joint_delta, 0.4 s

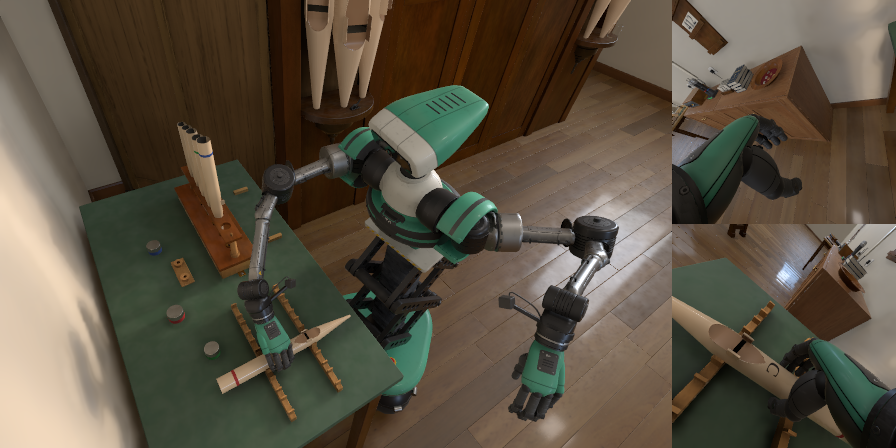R joints 99 14 -111 63 -51 46 127, 572 49 45, -1 -2 -100, 10 100 -2, 48, tips 15 15 124, 21 78 125, 4 78 125, -13 79 121, -27 81 110. L joints 85 133 -60 125 93 -67 28, 303 537 282, 0 -1 -100, -87 -49 0, 62, tips 15 -9 125, 21 -85 126, 4 -86 125, -12 -86 122, -26 -84 111. Torso joints 216. Base. Camera 850 509 1093, -50 -51 -70, -75 66 6

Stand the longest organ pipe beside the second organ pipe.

R500500500501500500500486t500505500i500493500m500492500r500492500l500493500 Lt500500500i500501500m500500500r500500500l499496498 B500500500
